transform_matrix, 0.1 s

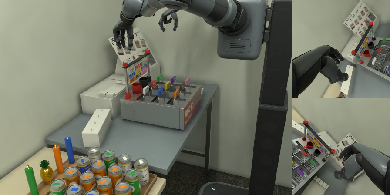R 473 -262 442, -1 -1 -100, 98 19 -1, 45, tips 17 16 123, 26 77 124, 6 77 124, -13 40 67. L 529 169 442, 0 0 -100, -87 49 0, 45, tips 17 -17 123, 26 -77 124, 6 -78 124, -13 -40 66. Base. Camera -79 1285 741, 39 -83 -40, -91 -40 -5
right matrix: -0.190 0.982 -0.009 0.473 0.982 0.190 -0.009 -0.262 -0.007 -0.011 -1.000 0.442; gripper: 0.045; thumb: 0.017 0.016 0.123; index: 0.026 0.077 0.124; middle: 0.006 0.077 0.124; ring: -0.013 0.040 0.067
left matrix: -0.492 -0.871 -0.004 0.529 -0.871 0.492 0.001 0.169 0.001 0.004 -1.000 0.442; gripper: 0.045; thumb: 0.017 -0.017 0.123; index: 0.026 -0.077 0.124; middle: 0.006 -0.078 0.124; ring: -0.013 -0.040 0.066
base: 0.000 0.000 0.000

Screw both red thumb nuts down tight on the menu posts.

done
